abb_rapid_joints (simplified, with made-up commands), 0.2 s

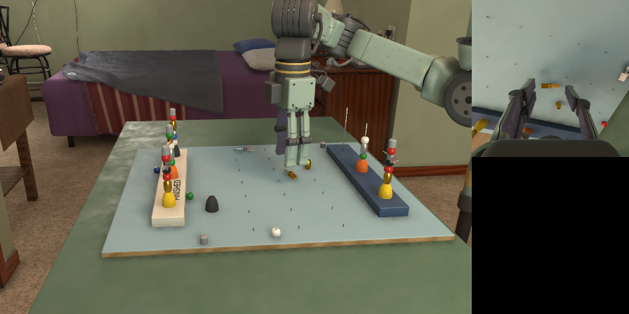R joints 60 102 -72 121 -71 98 -130, 612 22 62, 0 0 -100, 26 -97 0, 54. Torso joints 600. Base. Camera 774 783 355, -7 -93 -37, -100 8 0
MoveAbsJ [59.7,101.9,-72.2,121.4,-70.5,98.3,-130.1], v10, fine, tool0;
g_MoveTo 54.1;
Set_torso [599.8];
Set_base [0.0,0.0,0.0];

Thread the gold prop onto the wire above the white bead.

MoveAbsJ [59.8,101.3,-73.1,121.9,-71.4,97.8,-130.0], v20, fine, tool0;
Set_base [-0.1,0.0,0.0];
